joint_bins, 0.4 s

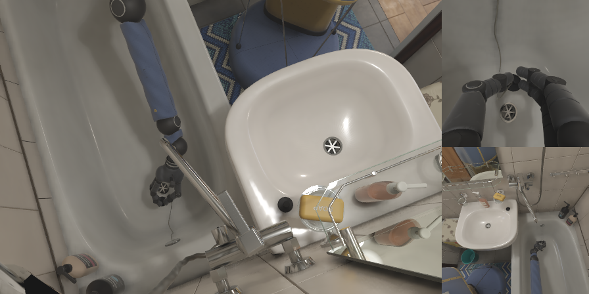R joints 42 32 -82 73 5 -38 145, 943 -190 323, 77 3 -64, 29 -91 31, 6, tips 0 -15 176, 15 11 177, -15 17 179. Torso joints 513. Camera 945 81 1880, -19 -9 -98, -41 91 -1

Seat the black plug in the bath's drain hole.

122 118 125 106 139 137 129 0 128 128 128 128 127 127 128 127 127 129
